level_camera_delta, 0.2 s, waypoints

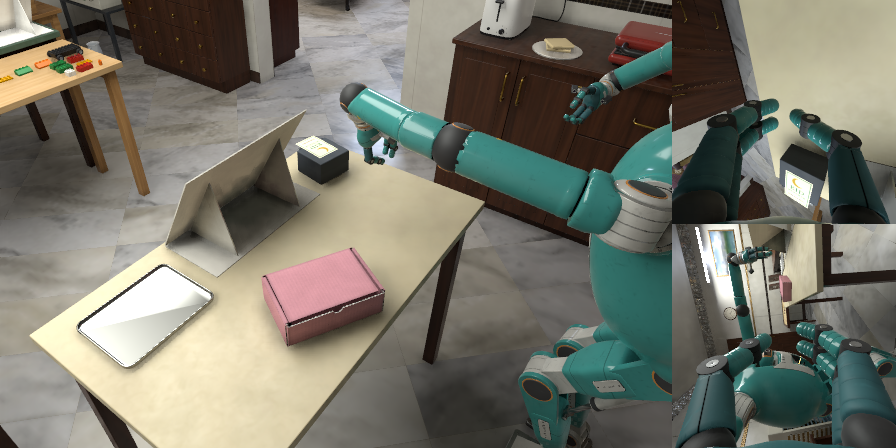R 719 715 1384, -78 14 -61, 12 99 8, 27, tips 0 -23 145, 12 22 146, -12 22 147. L 135 729 1152, 37 87 33, -64 50 -59, 11, tips 0 15 146, 12 -14 147, -12 -13 147. Base. Camera 897, 0 64 77, 100 -1 0

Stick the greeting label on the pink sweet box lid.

R500500500500501500501t500500500i500500500m500500500 L501500500500500500501t500500500i500500500m500500500 B514448514
